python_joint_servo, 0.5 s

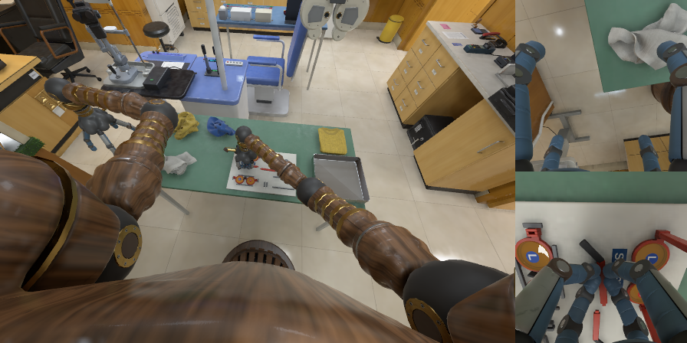R joints -12 38 -46 60 26 -88 94, 644 165 32, 0 0 -100, 74 -67 0, 11, tips 0 -15 177, 15 2 178, 4 16 178, -11 -3 179. L joints 16 69 80 72 -67 -93 41, 552 804 262, 0 0 -100, 59 -81 0, 195, tips 0 110 179, 110 0 179, 0 -110 179, -110 0 179. Torso joints 520. Camera 104 15 946, 48 7 -87, 15 -99 0
right.servo_j([-0.216, 0.668, -0.810, 1.049, 0.462, -1.544, 1.634])
right.gripper.move(0.011)
right.move_thumb(0.000, -0.015, 0.177)
right.move_index(0.015, 0.002, 0.178)
right.move_middle(0.004, 0.016, 0.178)
right.move_ring(-0.011, -0.003, 0.179)
left.servo_j([0.271, 1.203, 1.389, 1.264, -1.161, -1.622, 0.708])
left.gripper.move(0.195)
left.move_thumb(0.000, 0.110, 0.179)
left.move_index(0.110, 0.000, 0.179)
left.move_middle(0.000, -0.110, 0.179)
left.move_ring(-0.110, 0.000, 0.179)
torso.move(0.520)

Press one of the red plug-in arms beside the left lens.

right.servo_j([-0.207, 0.669, -0.805, 1.088, 0.460, -1.581, 1.639])
right.gripper.move(0.000)
right.move_thumb(0.000, -0.012, 0.176)
right.move_index(0.009, 0.000, 0.174)
right.move_middle(0.000, 0.009, 0.174)
right.move_ring(-0.002, 0.000, 0.174)
